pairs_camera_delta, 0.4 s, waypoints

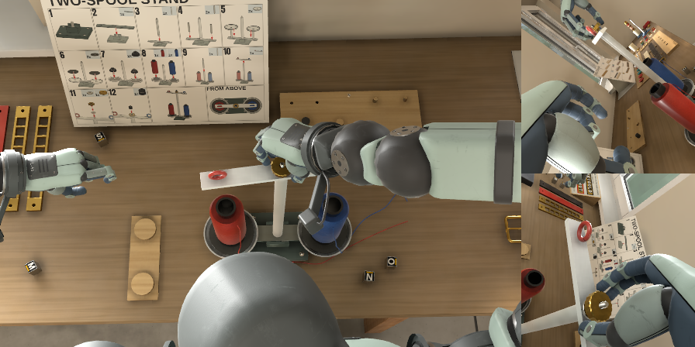R 30 -10 825, 1 35 94, -76 -60 23, 34, tips 13 16 105, 20 63 106, 5 63 105, -8 34 51. L -248 19 914, 42 22 88, -88 35 33, 23, tips 14 -14 91, 14 -64 91, 5 -36 62, -8 -34 55. Base. Camera 1935, -1 -35 -94

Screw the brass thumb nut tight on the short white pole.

R: position x=+0 y=-1 z=+0 rotation rx=-0.2 ry=-17.8 rz=-49.0 grip=-1 thumb thumb_x=+0 thumb_y=-1 thumb_z=+0 index index_x=-1 index_y=+0 index_z=+0 middle middle_x=+0 middle_y=-1 middle_z=+0 ring ring_x=+0 ring_y=-1 ring_z=+4 | L: position x=-1 y=+0 z=+1 rotation rx=-0.6 ry=-0.2 rz=-0.4 grip=+1 thumb thumb_x=+0 thumb_y=+0 thumb_z=+0 index index_x=+0 index_y=+0 index_z=+0 middle middle_x=+0 middle_y=+0 middle_z=+0 ring ring_x=+0 ring_y=+0 ring_z=+0 | base forward=+0 left=+0 turn_left=+0.0
